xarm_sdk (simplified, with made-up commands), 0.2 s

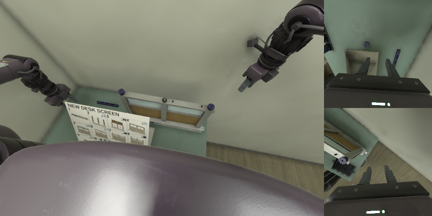R 508 -269 358, 0 -1 -100, 65 -76 0, 38. L 370 584 156, -1 -18 -98, 100 -1 0, 45. Base. Camera 121 15 771, 47 9 -88, 19 -98 0
right.set_servo_cartesian([508.2, -268.9, 358.0, 179.8, 0.4, 40.8])
right.set_gripper_position(294)
left.set_servo_cartesian([370.2, 584.2, 156.2, -179.7, 10.4, 89.6])
left.set_gripper_position(351)
base.move(0.0, 0.0, 0.0)

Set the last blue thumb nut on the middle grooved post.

right.set_servo_cartesian([507.7, -269.2, 358.1, 179.8, 0.3, 40.8])
left.set_servo_cartesian([332.6, 583.9, 116.0, -179.9, 10.2, 89.7])
base.move(0.1, 0.0, 0.0)
